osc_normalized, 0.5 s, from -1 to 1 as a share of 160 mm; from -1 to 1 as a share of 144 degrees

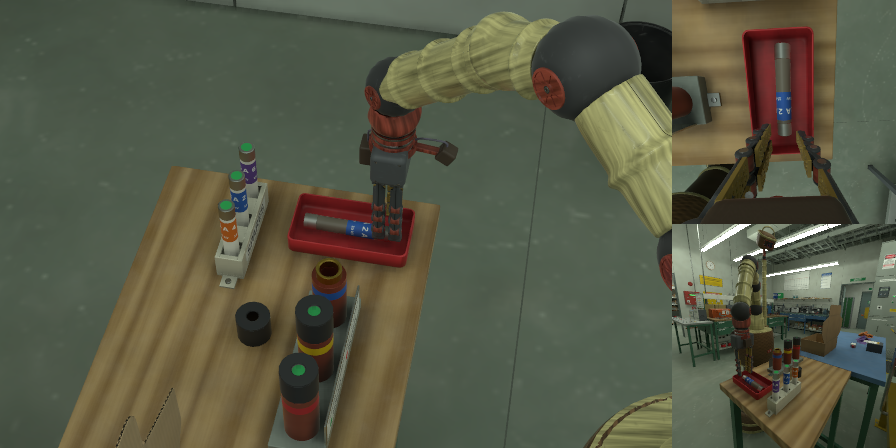R 445 -491 60, 0 0 -100, -11 -99 0, 38. Base. Camera 411 629 1399, 7 -63 -77, -100 -9 -1

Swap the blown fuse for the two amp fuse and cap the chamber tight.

[0.487, 0.021, 0.507, 0.000, 0.001, 0.003, 0.38, 0.000, 0.000, 0.000]
